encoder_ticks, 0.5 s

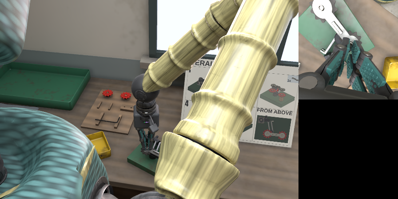R joints 127 23 30 124 -78 -38 66, 584 -121 94, 0 0 -100, -18 98 0, 7. Torso joints 664. Camera -182 -251 897, 77 12 -62, 15 -99 -1
3491,2308,2393,3460,1165,1610,2802,7,664

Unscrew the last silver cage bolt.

3455,2350,2448,3471,1122,1554,2135,0,663
